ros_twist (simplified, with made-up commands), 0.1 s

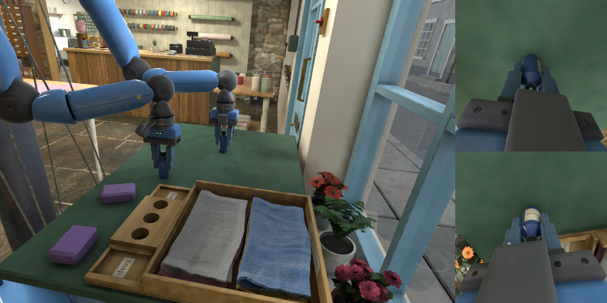R 418 -5 824, 0 0 -100, 100 -1 0, 31. L 557 234 823, 0 0 -100, -100 1 0, 32. Base. Camera 706 -673 1189, -13 91 -40, 98 17 6

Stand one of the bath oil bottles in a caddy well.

right_twist: {linear: {x: 0.001, y: -0.001, z: 0.014}, angular: {x: 0.00, y: 0.00, z: 0.00}}
right_gripper: {position: 0.027}
left_twist: {linear: {x: 0.000, y: 0.000, z: 0.020}, angular: {x: 0.00, y: 0.00, z: 0.00}}
left_gripper: {position: 0.028}
cmd_vel: {linear: {x: 0.000, y: 0.000}, angular: {z: 0.00}}
